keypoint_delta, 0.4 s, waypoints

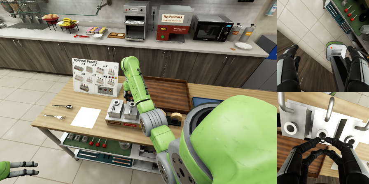R -43 590 536, 0 100 0, -99 0 -12, 11, tips 19 -13 147, 18 14 147, -18 7 144, -18 -6 144. L -510 611 92, 0 100 0, 82 0 57, 126, tips 18 74 147, 18 -74 147, -18 -74 147, -18 74 147. Base. Head -35 45. Camera 801, 0 71 71, 100 0 0

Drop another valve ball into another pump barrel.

R501500499490500499511500502t500507497i499490496m500498499r500502499 L500500500 B500500500 E501500
